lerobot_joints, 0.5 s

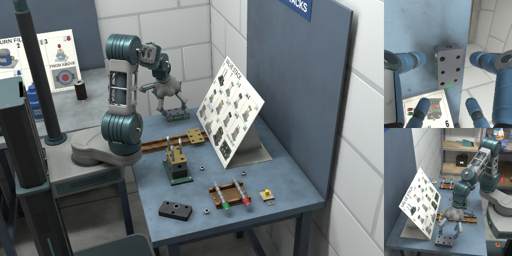R joints 47 -98 11 118 0 28 13, 444 214 93, 24 29 -93, 74 56 37, 95, tips 0 -58 158, 57 0 157, 0 57 158, -57 0 158. Torso joints 588. Base. Camera 3 -1466 1080, 25 80 -54, 94 -33 -5
{"j1.pos": 47.0, "j2.pos": -98.3, "j3.pos": 11.5, "j4.pos": 118.0, "j5.pos": 0.2, "j6.pos": 28.2, "j7.pos": 13.0, "grip.pos": 60, "thumb_x.pos": 0.0, "thumb_y.pos": -57.5, "thumb_z.pos": 157.5, "index_x.pos": 57.1, "index_y.pos": 0.0, "index_z.pos": 157.3, "middle_x.pos": 0.0, "middle_y.pos": 56.9, "middle_z.pos": 157.6, "ring_x.pos": -57.3, "ring_y.pos": 0.0, "ring_z.pos": 157.7, "t1.pos": 588.3, "forward.pos": 0.0, "left.pos": 0.0, "turn_left.pos": 0.0}

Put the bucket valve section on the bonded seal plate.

{"j1.pos": 42.4, "j2.pos": -93.3, "j3.pos": 16.7, "j4.pos": 111.9, "j5.pos": 0.0, "j6.pos": 34.5, "j7.pos": 12.5, "grip.pos": 60, "thumb_x.pos": 0.0, "thumb_y.pos": -58.0, "thumb_z.pos": 157.3, "index_x.pos": 57.5, "index_y.pos": 0.0, "index_z.pos": 157.3, "middle_x.pos": 0.0, "middle_y.pos": 57.8, "middle_z.pos": 157.5, "ring_x.pos": -57.6, "ring_y.pos": 0.0, "ring_z.pos": 157.7, "t1.pos": 588.3, "forward.pos": 0.1, "left.pos": 0.0, "turn_left.pos": 0.0}
